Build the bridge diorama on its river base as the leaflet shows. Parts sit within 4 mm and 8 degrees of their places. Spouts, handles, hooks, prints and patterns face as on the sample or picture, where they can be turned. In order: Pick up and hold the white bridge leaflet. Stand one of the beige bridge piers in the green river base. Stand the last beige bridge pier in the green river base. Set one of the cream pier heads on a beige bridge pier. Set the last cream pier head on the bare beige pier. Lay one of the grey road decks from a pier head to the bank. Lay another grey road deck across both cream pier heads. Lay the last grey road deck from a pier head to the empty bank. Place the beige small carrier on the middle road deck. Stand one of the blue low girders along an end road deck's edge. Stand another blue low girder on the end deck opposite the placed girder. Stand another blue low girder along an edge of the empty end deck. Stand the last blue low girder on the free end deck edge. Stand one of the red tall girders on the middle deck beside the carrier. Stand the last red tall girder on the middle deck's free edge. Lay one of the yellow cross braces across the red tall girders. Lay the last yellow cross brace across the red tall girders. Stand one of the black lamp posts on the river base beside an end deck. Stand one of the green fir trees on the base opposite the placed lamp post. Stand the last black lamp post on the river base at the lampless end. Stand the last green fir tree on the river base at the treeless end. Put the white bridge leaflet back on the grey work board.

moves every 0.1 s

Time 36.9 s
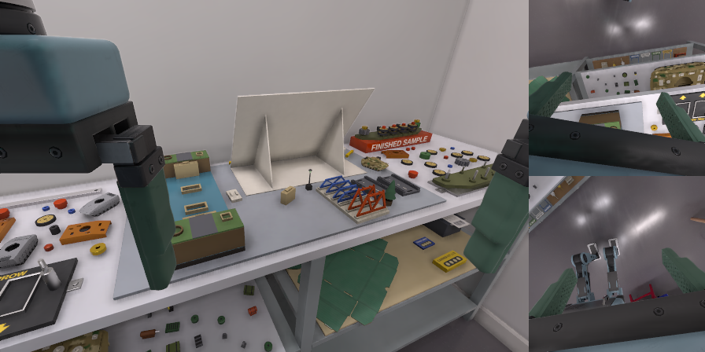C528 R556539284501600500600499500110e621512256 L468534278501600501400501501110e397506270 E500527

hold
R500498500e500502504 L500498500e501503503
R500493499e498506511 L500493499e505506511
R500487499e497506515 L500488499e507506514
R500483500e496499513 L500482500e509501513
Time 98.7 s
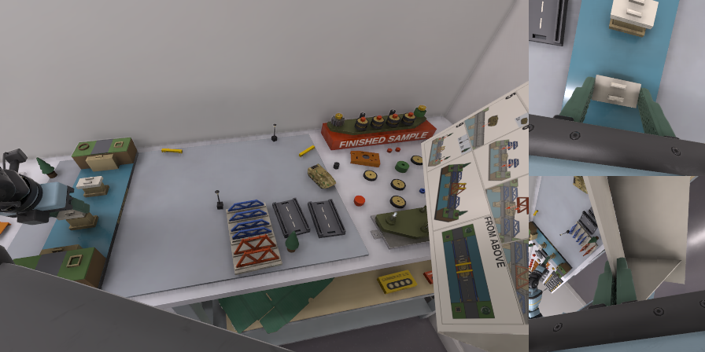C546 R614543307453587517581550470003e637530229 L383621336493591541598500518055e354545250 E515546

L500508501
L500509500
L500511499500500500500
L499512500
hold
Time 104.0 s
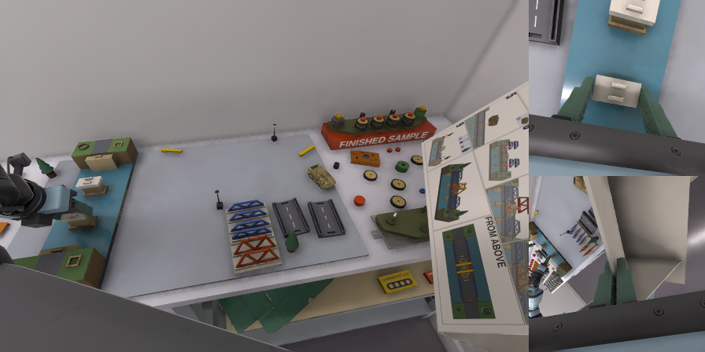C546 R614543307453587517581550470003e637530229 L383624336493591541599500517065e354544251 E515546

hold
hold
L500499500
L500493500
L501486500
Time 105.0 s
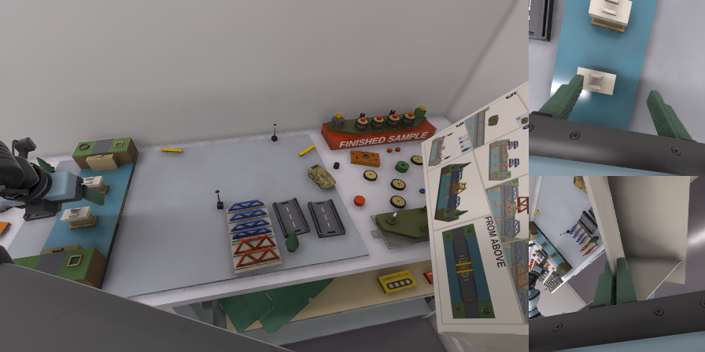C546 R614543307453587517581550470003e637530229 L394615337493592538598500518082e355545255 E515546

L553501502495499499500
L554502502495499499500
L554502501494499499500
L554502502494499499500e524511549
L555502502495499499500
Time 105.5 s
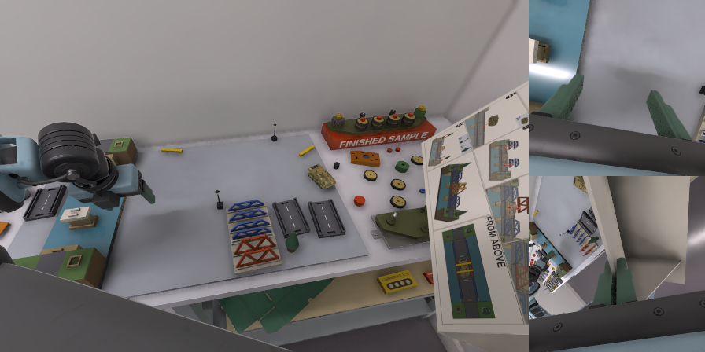C546 R614543307453587517581550470003e637530229 L423616338494596529598500520082e364552280 E515546

L555502502495499499500
L554503501494499499500
L554503502495499499500
L554502502495499499500e542506538
L554502501495499499500e545504535
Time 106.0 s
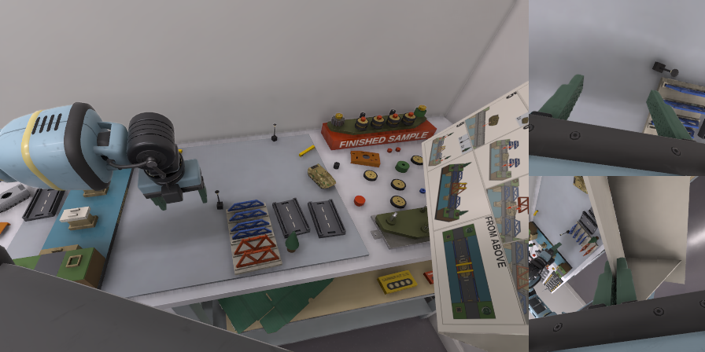C546 R614543307453587517581550470003e637530229 L454617339496598519597500523082e384557304 E515546

L555501502495499499500
L555502502495499499500
L555501502495499498500
L554502502495499498500
L554502502496499499500
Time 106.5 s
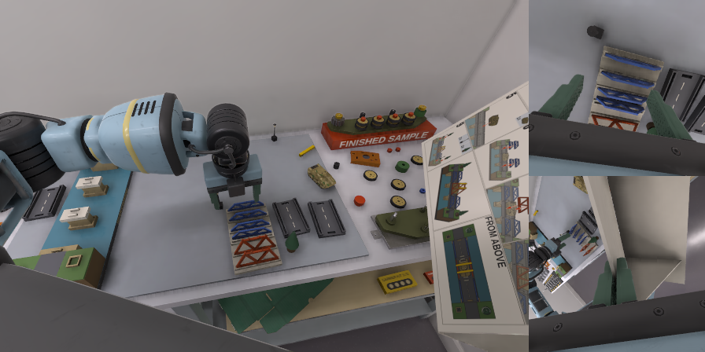C546 R614543307453587517581550470003e637530229 L485618340498600509597500525082e412561318 E515546

L555503502496499499500e552502511
L554506502495499498500
L549514503496499498500
L541522502497499498500
L526521501498500499500
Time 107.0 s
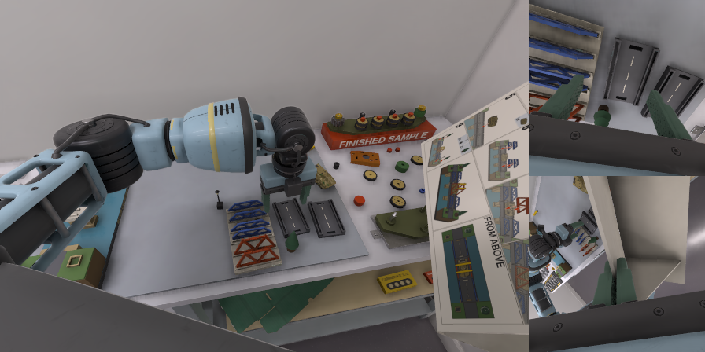C546 R614543307453587517581550470003e637530229 L513624342500600501596500527082e439565321 E515546

L510518500
L502510500
L500504500
hold
hold
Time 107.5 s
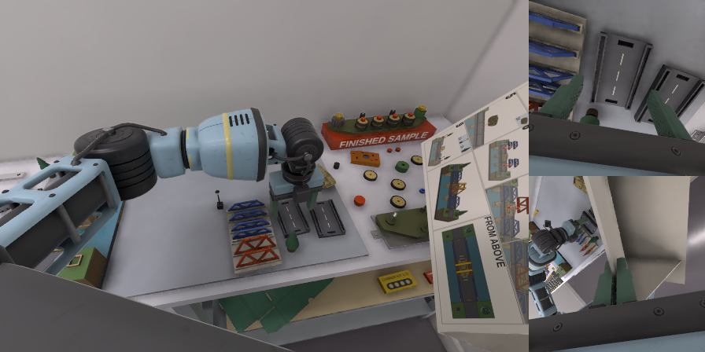C546 R614543307453587517581550470003e637530229 L516629342500600500596500527082e443567320 E515546

L499505502
L499510503
L499515503
L499518503
L500516501500499500500
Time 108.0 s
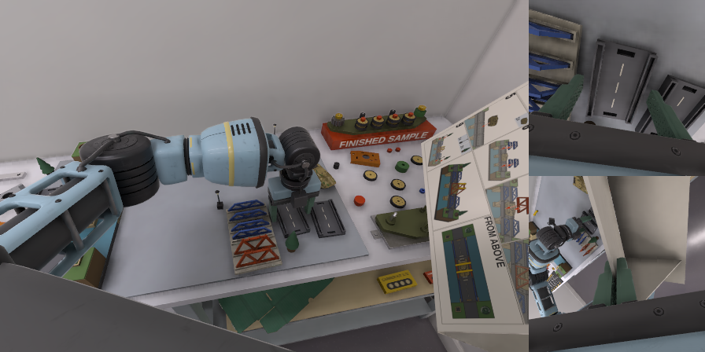C546 R614543307453587517581550470003e637530229 L515636343500600500596500527082e443570319 E515546

L500511500
hold
hold
L500500500500500500494
hold
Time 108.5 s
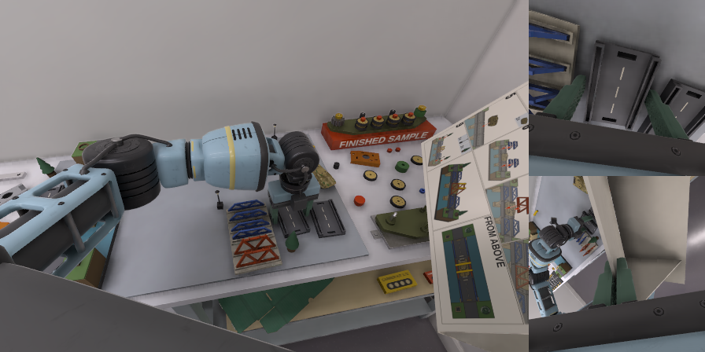C546 R614543307453587517581550470003e637530229 L515638343500600500596500527076e443571319 E515546

L500500500500500500494
hold
L500500500500500500494
hold
L500500500500500500494
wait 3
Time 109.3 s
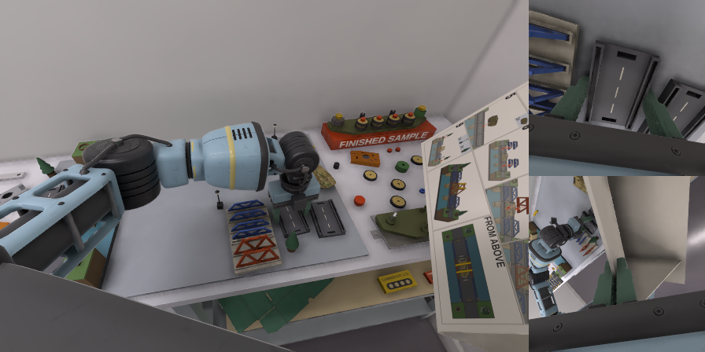C546 R614543307453587517581550470003e637530229 L515638343500600500596500527067e444571319 E515546

L500493500
L499484499
L497472499
L491466499
L477468496500501500500
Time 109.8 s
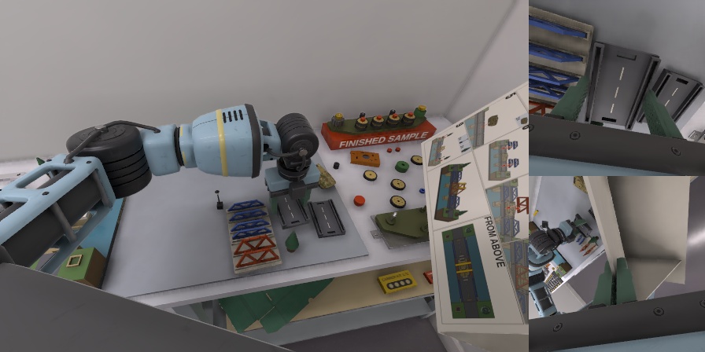C546 R614543307453587517581550470003e637530229 L512625343500600500596500527067e440566320 E515546

L463476494
L453484492499501500500
L449490492
L447495491499501500500
L447497491e449494487
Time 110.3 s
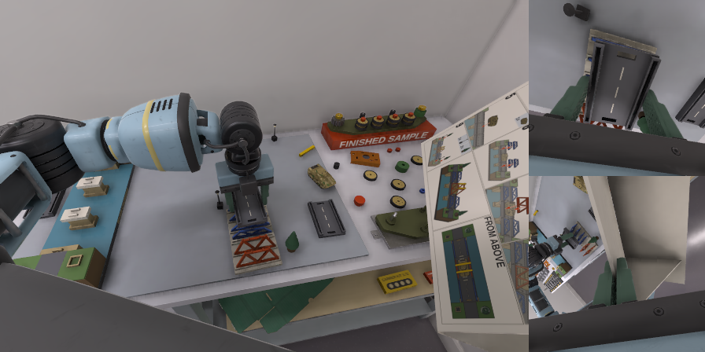C546 R614543307453587517581550470003e637530229 L485618338501600500597499525067e414562318 E515546

L448498492500501500500e451492483
L448497492500502500500
L447497491
L447498491
L448497492500501500500
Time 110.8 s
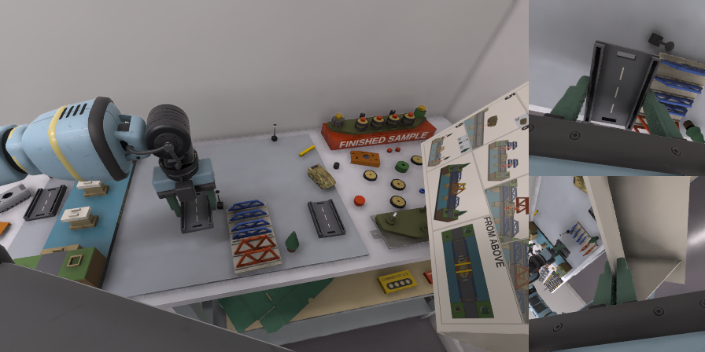C546 R614543307453587517581550470003e637530229 L456617334501600500597499523067e388559306 E515546

L448497492
L448498492500501500500
L448497492
L448497492499501501500
L448497492500501500500
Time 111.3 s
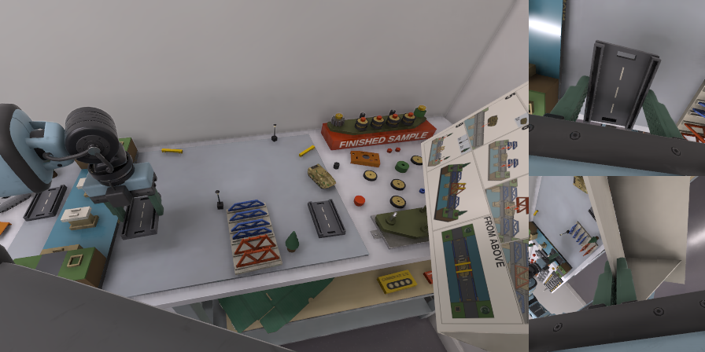C546 R614543307453587517581550470003e637530229 L427615329500600500598500521067e367554285 E515546

L448497492500501500500
L448498492500501500500
L448498492500501500500
L448498492
L450501493500501501500e489492467
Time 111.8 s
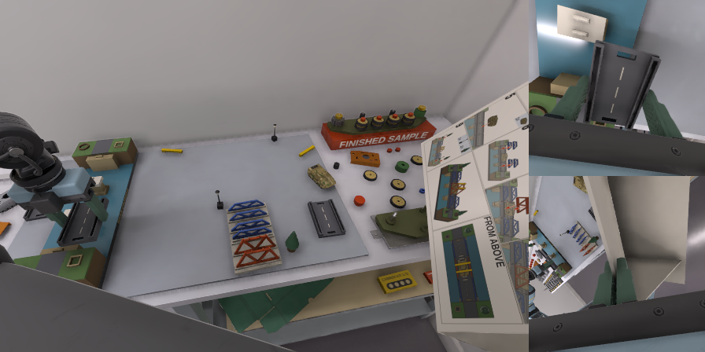C546 R614543307453587517581550470003e637530229 L398614324500600500598500519067e357547263 E515546

L455503494
L468506495500501500500
L482508497
L493505499
hold
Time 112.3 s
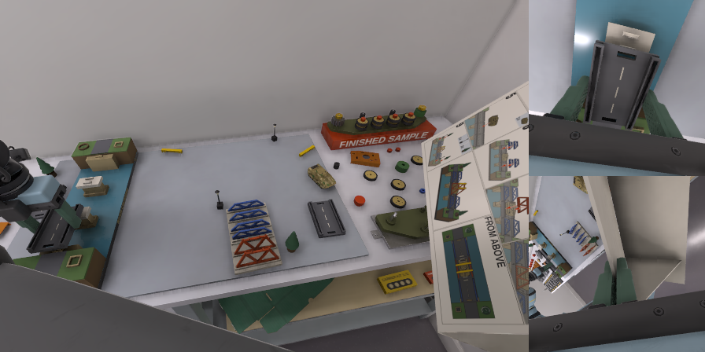C546 R614543307453587517581550470003e637530229 L385617322500600500598500518067e355545254 E515546

L500500500
hold
L500501500
L501504501
L502507503500500501500
L501509502
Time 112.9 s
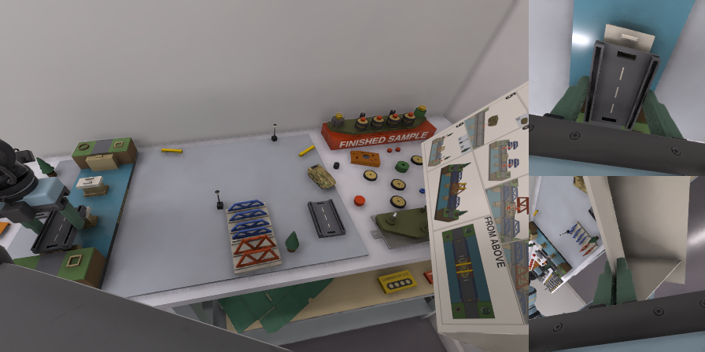C546 R614543307453587517581550470003e637530229 L386619323499600500598501518067e355545255 E515546

L500510500
L500511500
L500510500
L500508500
hold
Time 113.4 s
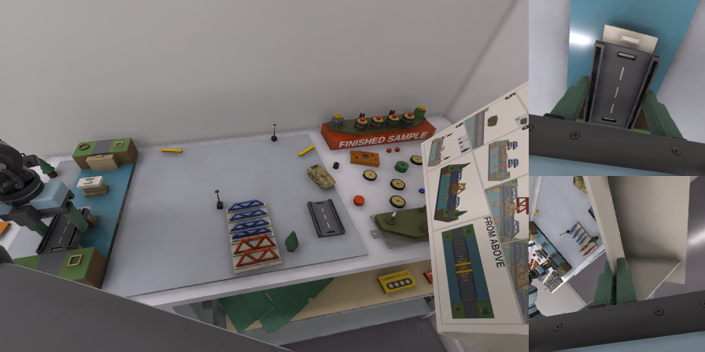C546 R614543307453587517581550470003e637530229 L386622323499600500598501518067e355545257 E515546

hold
hold
L500504500
L500502500500501500511
L500501500
hold
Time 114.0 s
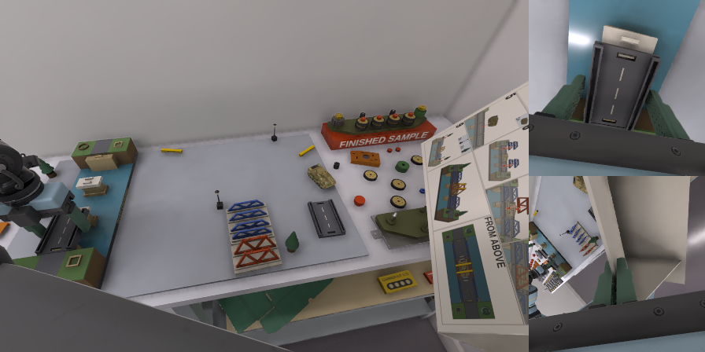C546 R614543307453587517581550470003e637530228 L386622323499600499599501517078e355545257 E515546

hold
L500498499
L500492500
L500486500
L503484500
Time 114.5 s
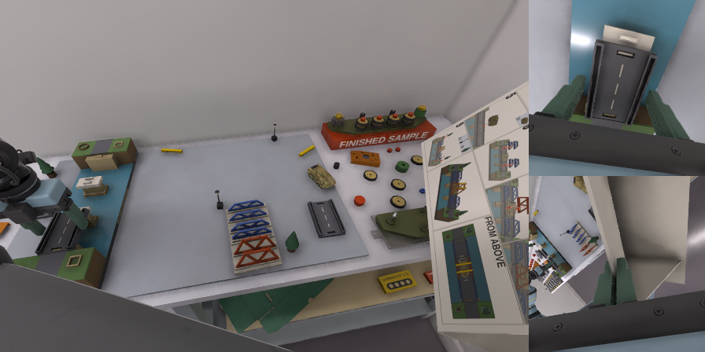C546 R614543307453587517581550470003e637530229 L386619323499600500599501517078e355545256 E515546

L508484501
L522489503
L536495504500500500504
L546499505
L551501506
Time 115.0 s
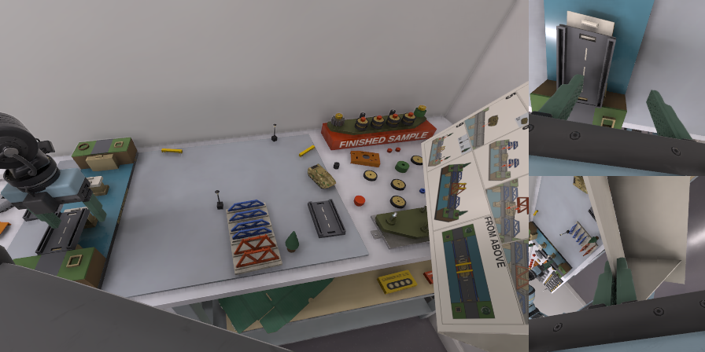C546 R614543307453587517581550470003e637530229 L401614324499600500599501517082e357547264 E515546

L552503506
L552504506
L552504506e523512542
L553504507500501500500e525508542
L553503507e529510541
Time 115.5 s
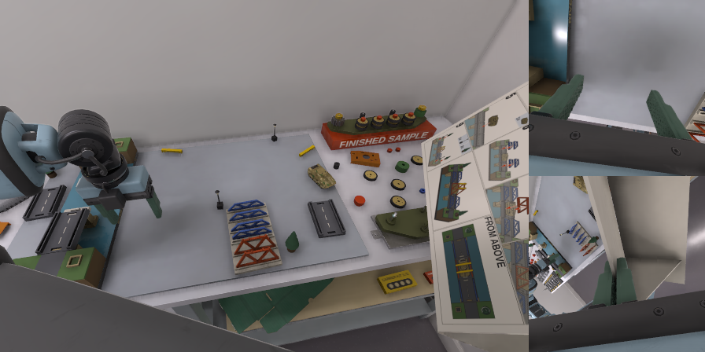C546 R614543307453587517581550470003e637530229 L430616328499600500599501517082e368553286 E515546

L552504506e532512539
L552505506e535511537
L552504506
L552503506
L552504506
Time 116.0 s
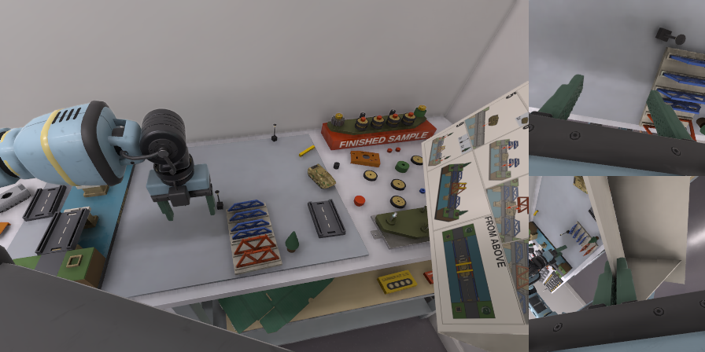C546 R614543307453587517581550470003e637530229 L460618332499600500599501517082e388559306 E515546

L552504507500501500500
L552504507
L553504506e548504520
L553503506e549502517
L552503507e550503513
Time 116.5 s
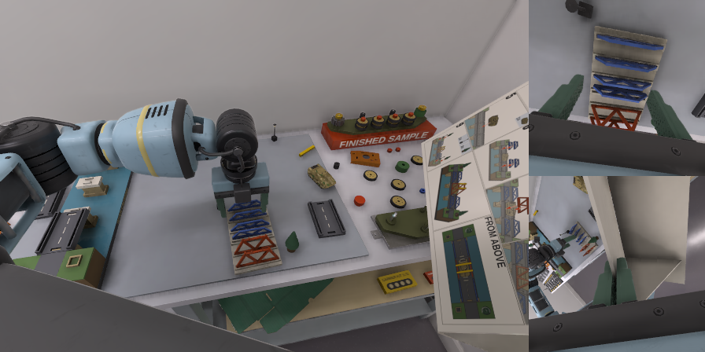C546 R614543307453587517581550470003e637530229 L489621336499600500599501516082e415563318 E515546

L552504507e550503509
L553504507
L553504506501501499500
L552504506
L552505507
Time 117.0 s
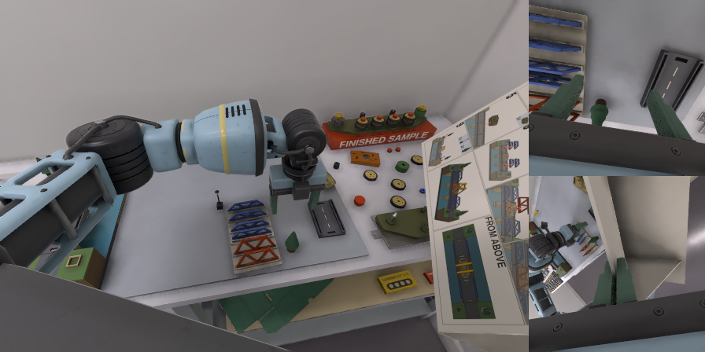C546 R614543307453587517581550470003e637530229 L518623340500600500599500515082e444564320 E515546

L550508507
L544511506
L530513505
L515512503
L505507502
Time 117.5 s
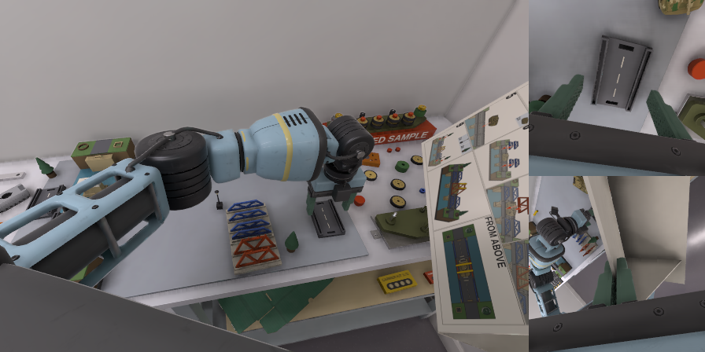C546 R614543307453587517581550470003e637530229 L538629342500600499599501515082e467566315 E515546

L501502501
hold
hold
L500505500
L499510500
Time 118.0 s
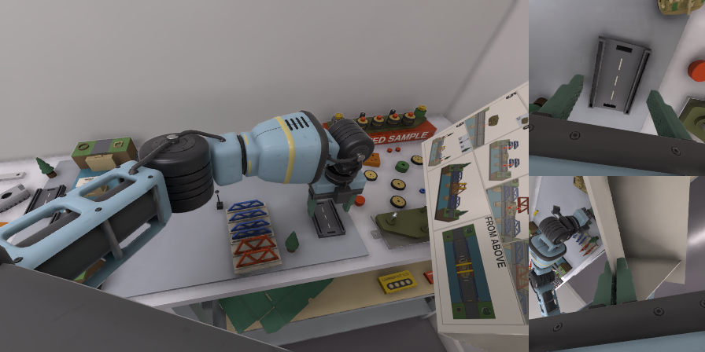C546 R614543307453587517581550470003e637530229 L538631342500600500599500515082e468566314 E515546

L499515500
L499517500501500500500
L500514500
L500509500
L500505500
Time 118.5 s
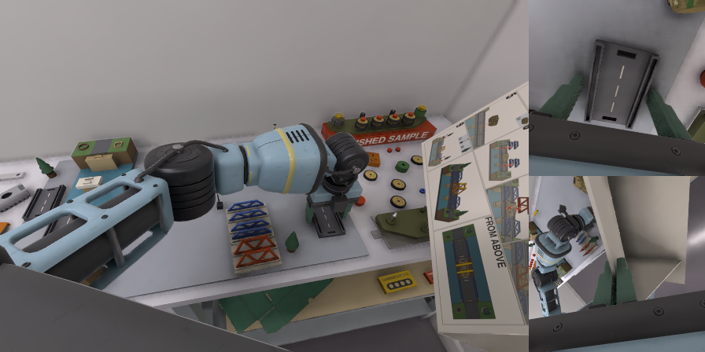C546 R614543307453587517581550470003e637530229 L538638342500600501599500515082e468570313 E515546

L500502500
hold
L500500500500500500494
hold
L500500500500500500494
L500500500500500500494
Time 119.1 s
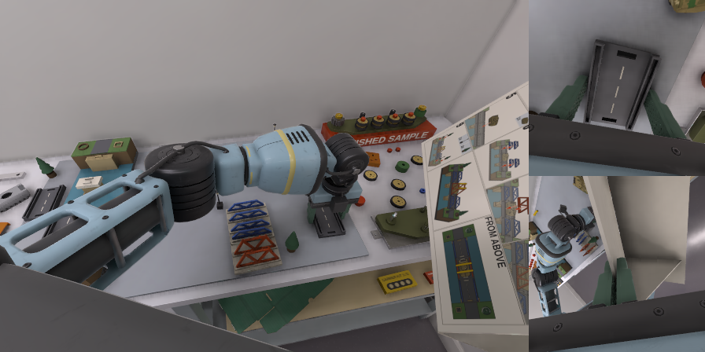C546 R614543307453587517581550470003e637530229 L538638342500600501599500515074e468570313 E515546

L500500500500500500494
L500500500500500500494
L500500500500500500494
hold
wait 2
L500492500
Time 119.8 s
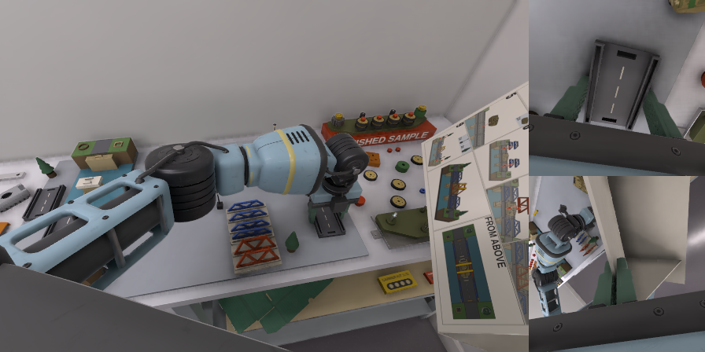C546 R614543307453587517581550470003e637530229 L538638342500600501599500515068e468570313 E515546

L499483500
L496472500
L491465501
L476467504
L461476508
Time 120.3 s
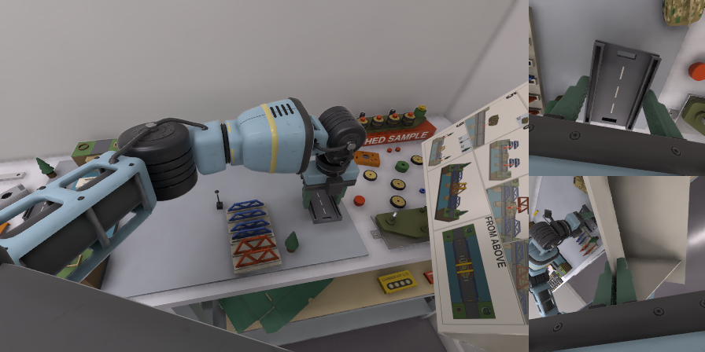C546 R614543307453587517581550470003e637530229 L530622344500600501599500515068e460563318 E515546

L451486510499500500500
L448491511
L447495510
L447497510
L447498510
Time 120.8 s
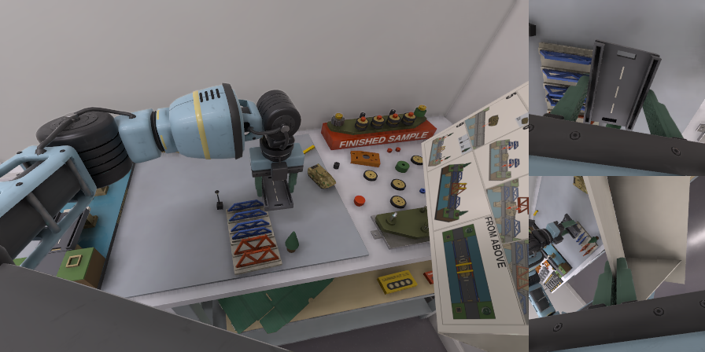C546 R614543307453587517581550470003e637530229 L502618349500600501599500515068e433562321 E515546

L447498510499499500500
L447497509
L447497509
L447497507
L446498505
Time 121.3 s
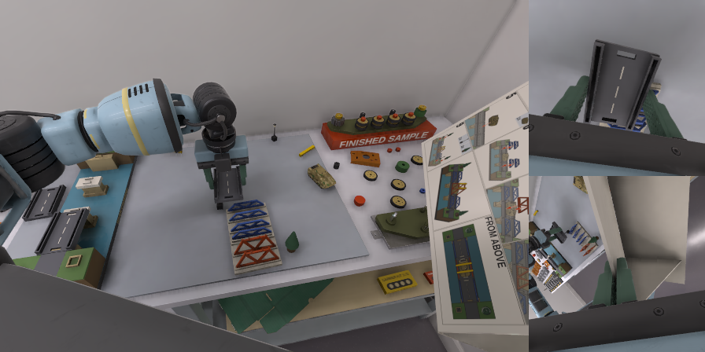C546 R614543307453587517581550470003e637530228 L472617354500600500599500516068e408560316 E515546

L446498504
L446497503500499500500e461492480
L446497501e462491478
L446497500
L446499498
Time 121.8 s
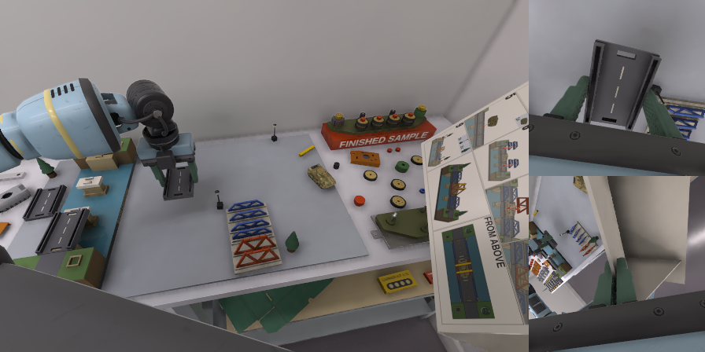C546 R614543307453587517581550470003e637530229 L442616355500600500599500517068e386557305 E515546

L447497498
L447497496
L446497495
L446497495500499500500
L447498494
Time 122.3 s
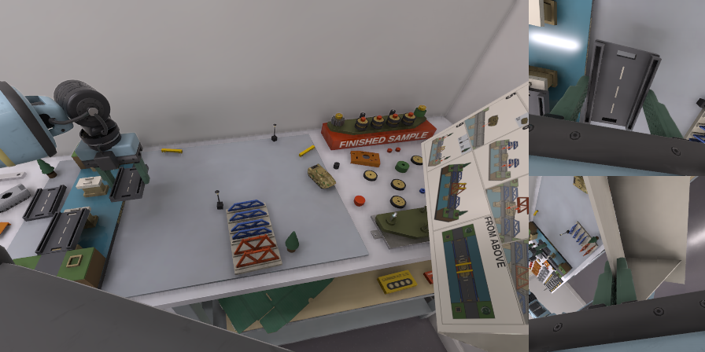C546 R614543307453587517581550470003e637530229 L412614352500600500599500517068e371554290 E515546

L446498495
L446498495
L449501495
L453504495
L467506497
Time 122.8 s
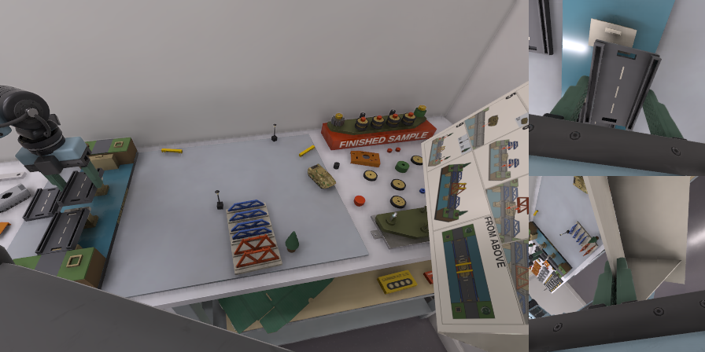C546 R614543307453587517581550470003e637530229 L384615349500600500598500517068e362551277 E515546

L482508498
L492505499
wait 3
L501500500
hold
L501500500
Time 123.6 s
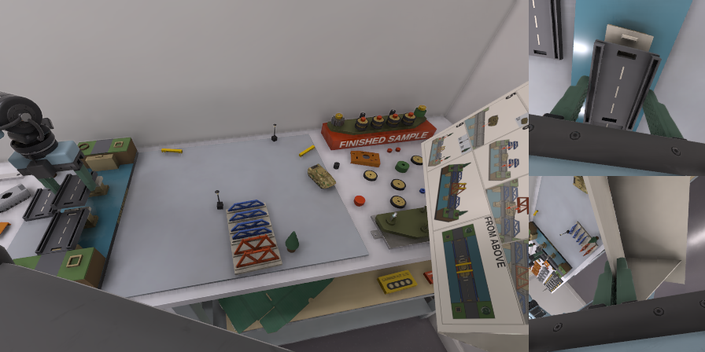C546 R614543307453587517581550470003e637530229 L381617348500600500599500517068e361551275 E515546

L501500500
hold
hold
L501504499501499500500
L501508499
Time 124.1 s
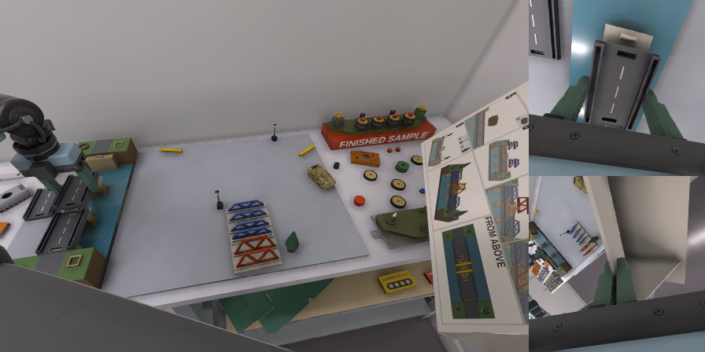C546 R614543307453587517581550470003e637530229 L381619348500600501598500518068e361551275 E515546

L500509500
L500509501
L500510500
L500513500
L500513500
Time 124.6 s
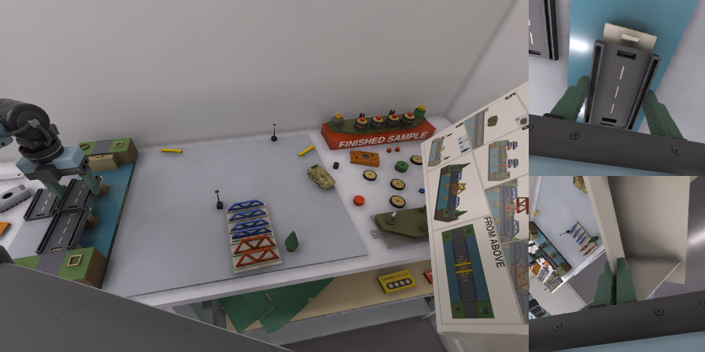C546 R614543307453587517581550470003e637530229 L381621349500600498598501518068e362552277 E515546

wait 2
L500510500503500500500
hold
L500507500
L500504500502500500500
L500501500501500500500
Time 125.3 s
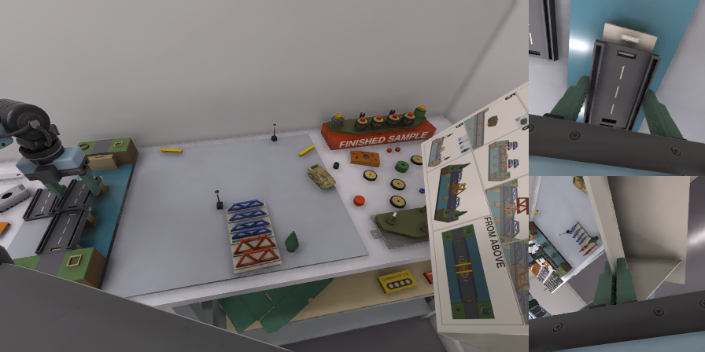C546 R614543307453587517581550470003e637530229 L381621348500600498598501518068e362552277 E515546

L500499500
L500498500
hold
L500500500
L500501500501500500500
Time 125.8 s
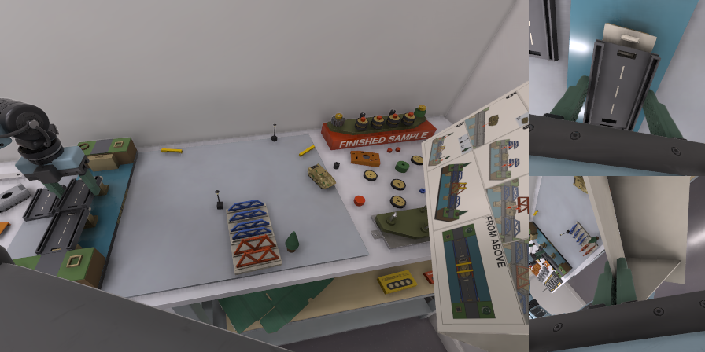C546 R614543307453587517581550470003e637530229 L381621348500600499598501518068e362552276 E515546

L500501500502500500500
L500502500503500500500
L500503500504500500500
L500505500504500500500
L500509500503500500500
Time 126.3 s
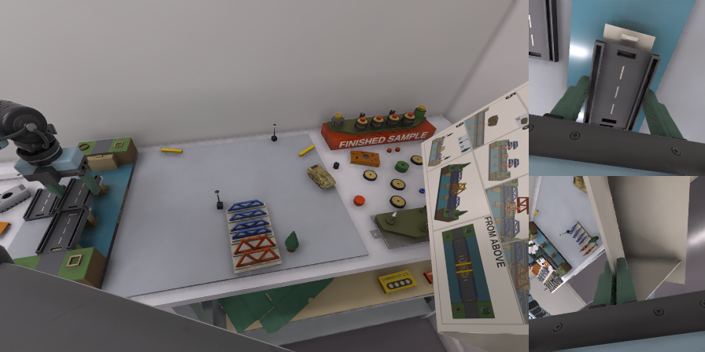C546 R614543307453587517581550470003e637530229 L381621349499600503598501518068e361551275 E515546

L500512500
L500513500
L500512500503500500500
hold
hold
L500507500
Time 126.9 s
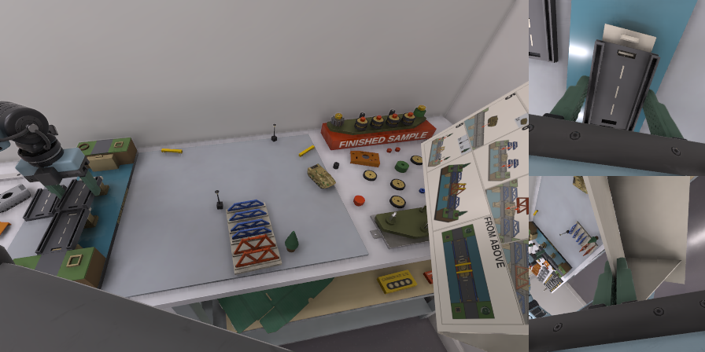C546 R614543307453587517581550470003e637530229 L381621349498600503598501518068e361552275 E515546

L500504500502500500500
L500501500501500500500
L500499500
hold
L500499500
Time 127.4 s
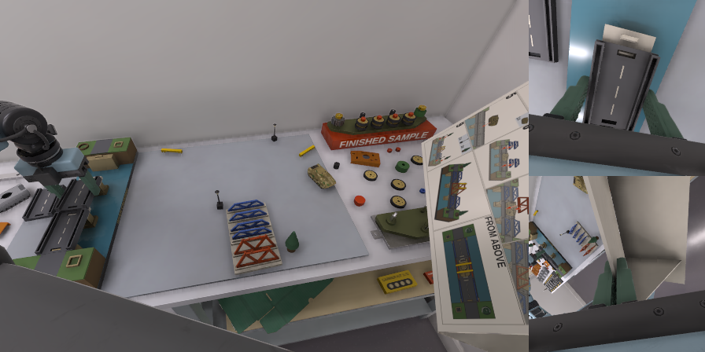C546 R614543307453587517581550470003e637530229 L381621348498600504598501518068e361551274 E515546

hold
L500500500501500500500
L500501500502500500500
L500502500503500500500
L500502499503500501500
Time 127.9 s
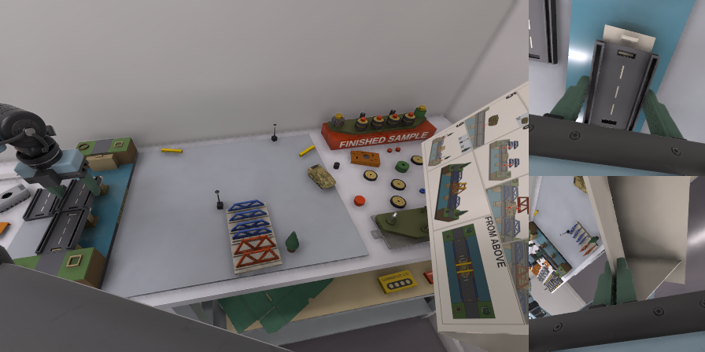C546 R614543307453587517581550470003e637530229 L381622348498600507598501518068e360551273 E515546

L500502499503500501500
L500505500
L500507500501499500500
hold
hold
